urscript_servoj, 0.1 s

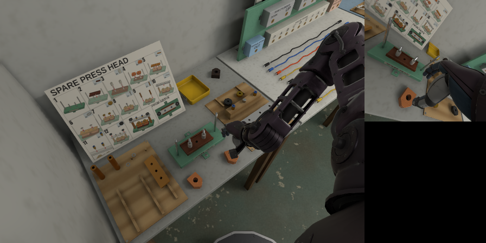R joints 6 85 -61 140 5 -79 122, 276 -336 98, 1 0 -100, 71 -70 1, 57, tips 13 4 104, 20 74 105, 6 74 106, -8 34 55, -18 33 50. Torso joints 761. Base. Camera 248 50 741, 27 -51 -81, -92 -39 -6
servoj([0.0993, 1.4881, -1.0582, 2.4365, 0.0856, -1.3857, 2.1366])
rq_move(75)
set_thumb([0.013, 0.004, 0.104])
set_index([0.020, 0.074, 0.105])
set_middle([0.006, 0.074, 0.106])
set_ring([-0.008, 0.034, 0.055])
set_little([-0.018, 0.033, 0.050])
set_torso([0.761])
set_base([0.000, 0.000, 0.0000])

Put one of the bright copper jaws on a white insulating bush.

servoj([0.1133, 1.3856, -1.1719, 2.3364, -0.0047, -1.4022, 2.2124])
set_thumb([0.013, 0.005, 0.104])
